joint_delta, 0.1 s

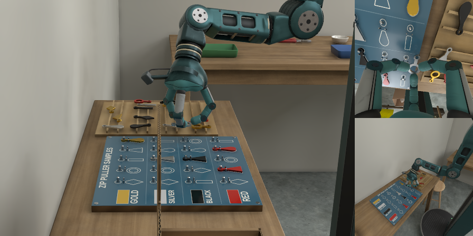R joints -12 -1 98 34 -77 119, 388 125 846, -1 0 -100, -33 -94 1, 22, tips 0 -18 136, 17 10 137, -17 10 137. Torso joints 787. Base. Camera 461 1393 1302, -4 -94 -33, -100 4 2

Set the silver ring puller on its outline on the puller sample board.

R399555434471565576485t500502499i497498498m504498498 B500500500
